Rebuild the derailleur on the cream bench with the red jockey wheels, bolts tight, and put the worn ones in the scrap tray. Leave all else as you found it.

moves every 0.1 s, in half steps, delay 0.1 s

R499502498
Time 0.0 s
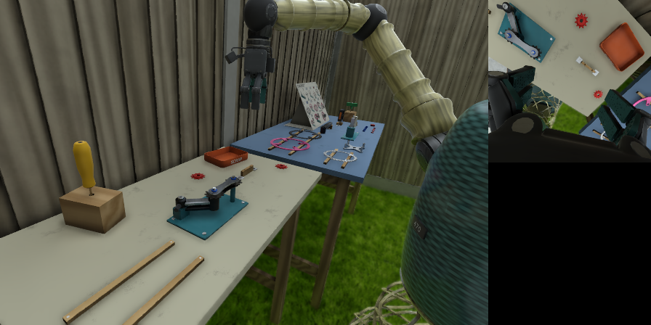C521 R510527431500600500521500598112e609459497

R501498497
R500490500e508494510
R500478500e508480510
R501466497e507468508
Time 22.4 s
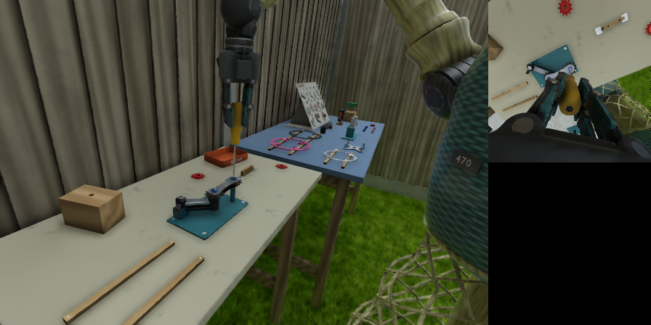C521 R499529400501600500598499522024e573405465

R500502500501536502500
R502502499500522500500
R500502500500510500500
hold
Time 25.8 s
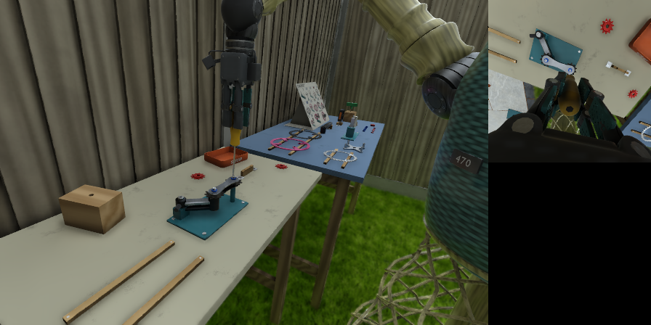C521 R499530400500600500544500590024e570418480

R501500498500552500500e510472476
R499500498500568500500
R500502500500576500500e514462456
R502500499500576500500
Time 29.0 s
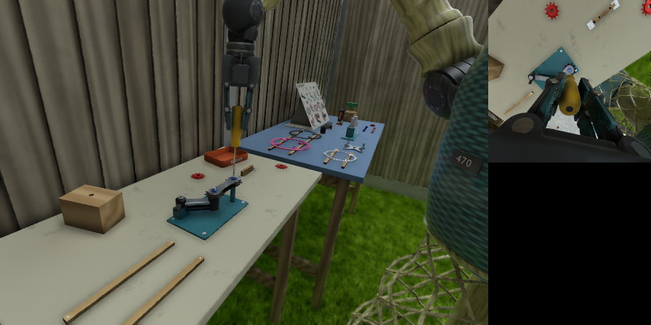C521 R499531400499600501599500510024e574403461

R500506500499394496500e481562577
R500506500497392497500
R502506499498392499500e483562568
R504506499498390499500
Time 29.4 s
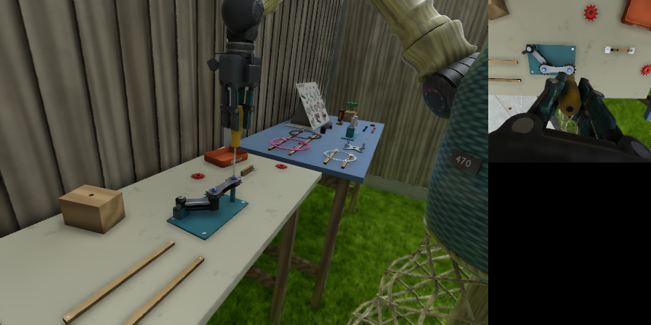C521 R499531400500600501565499576024e570414475

R502506499499392498500e485558553
R502506499499390498500
R502506499499390498500e488556543
R502506499499392498500
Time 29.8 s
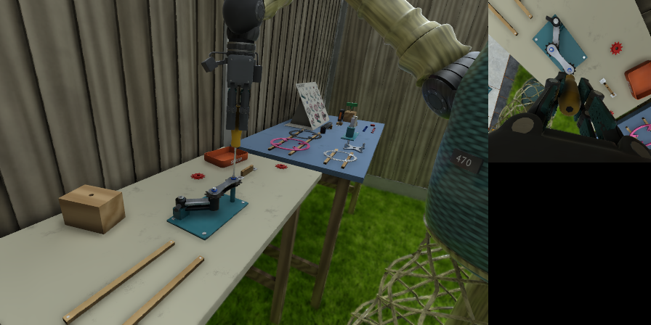C521 R499531400499600501488499599024e567425486

R501506502499392496500e487550533
R501506502499392496500
R502506501499396498500e492544530
R502506501499396498500
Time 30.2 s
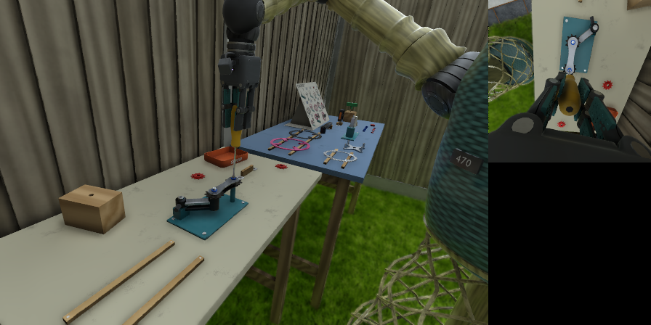C521 R499531400499600501419499559024e565435493

R502506499499396498500e492540521
R500506500499396498500
R501506502499396498500e491536517
R501506502499396498500
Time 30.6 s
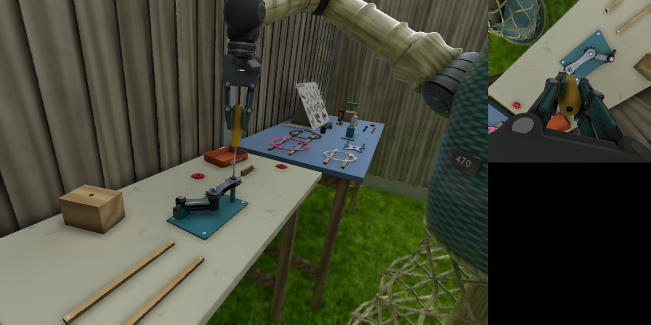C521 R499531400499600500401499484024e563444498

R500506500501396498500e491532513
R500506500501398498500
R500506500501398498500e491530511
R501506502501396498500
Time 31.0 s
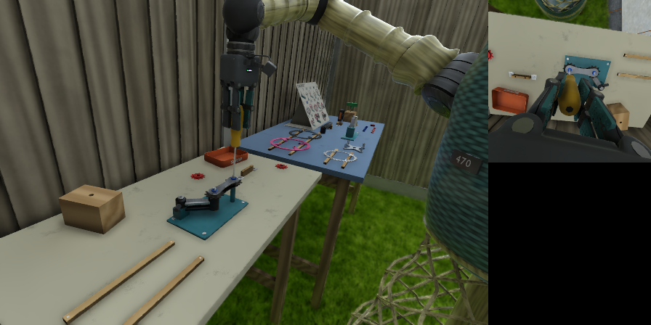C521 R499531400499600500441499419024e562450501

R501506502499396498500
R500506500502396499500e492528509
R500506500502406499500
R500506500501424498500
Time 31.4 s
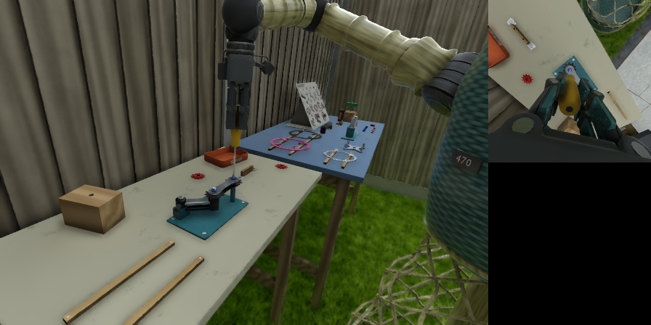C521 R499531400499600499517499401024e560456503

R500506500502450499500
R500506500502478499500
hold
hold
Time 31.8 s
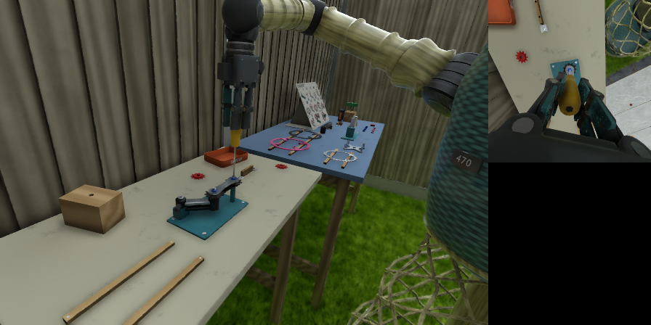C521 R499531400500600499553500415024e559458504

hold
R500500500
R500494500502502499500
R500492500502514499500
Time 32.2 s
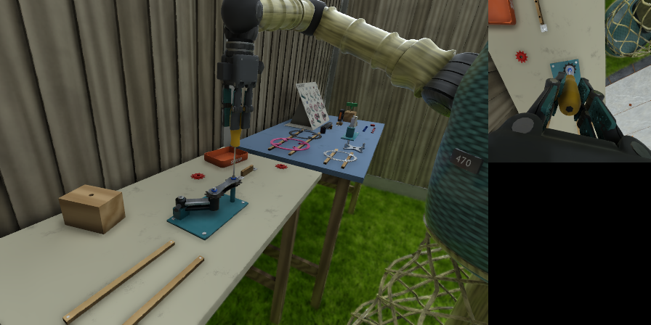C521 R499531400500600499553499415024e559458504

R502496499502534499500e501492498
R502498499500564500500
R499500498500588500500e505482494
R499500498500598500500
